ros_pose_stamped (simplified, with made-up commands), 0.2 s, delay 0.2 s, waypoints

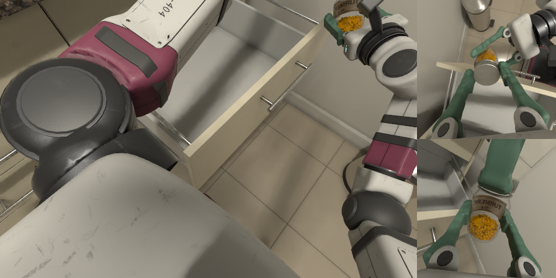R 624 115 325, 70 69 -19, 70 -59 40, 54. L 609 137 388, 16 -40 -90, -88 -46 5, 47. Camera 97 42 596, 33 30 -90, 68 -74 0
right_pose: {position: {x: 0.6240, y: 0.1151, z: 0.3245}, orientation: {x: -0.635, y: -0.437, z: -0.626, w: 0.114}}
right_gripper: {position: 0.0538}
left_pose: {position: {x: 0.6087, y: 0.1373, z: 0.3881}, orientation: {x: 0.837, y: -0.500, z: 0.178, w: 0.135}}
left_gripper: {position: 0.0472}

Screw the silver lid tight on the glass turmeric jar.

right_pose: {position: {x: 0.6238, y: 0.1143, z: 0.3249}, orientation: {x: -0.635, y: -0.435, z: -0.628, w: 0.116}}
right_gripper: {position: 0.0404}
left_pose: {position: {x: 0.6087, y: 0.1392, z: 0.3890}, orientation: {x: 0.714, y: -0.664, z: 0.202, w: 0.096}}
left_gripper: {position: 0.0347}
